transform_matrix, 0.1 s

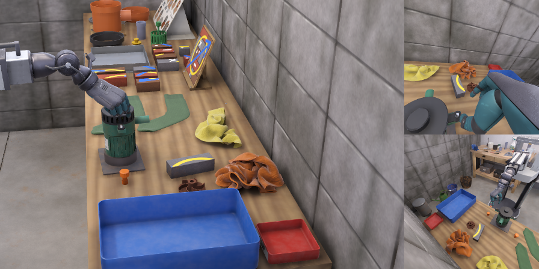R 682 215 230, 13 37 -92, 94 -35 0, 23, tips 15 19 122, 15 76 123, 6 36 87, -9 32 78, -18 32 70. Base. Camera 981 -1387 990, -2 89 -46, 100 3 1
matrix: 0.322 0.937 0.135 0.682 0.861 -0.349 0.371 0.215 0.395 -0.003 -0.919 0.230; gripper: 0.023; thumb: 0.015 0.019 0.122; index: 0.015 0.076 0.123; middle: 0.006 0.036 0.087; ring: -0.009 0.032 0.078; little: -0.018 0.032 0.070
base: 0.000 0.000 0.000

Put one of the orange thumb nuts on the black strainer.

matrix: 0.217 0.973 0.083 0.685 0.926 -0.232 0.297 0.202 0.308 0.013 -0.951 0.197; index: 0.014 0.076 0.123; middle: 0.006 0.037 0.087; ring: -0.009 0.031 0.078; little: -0.018 0.032 0.071
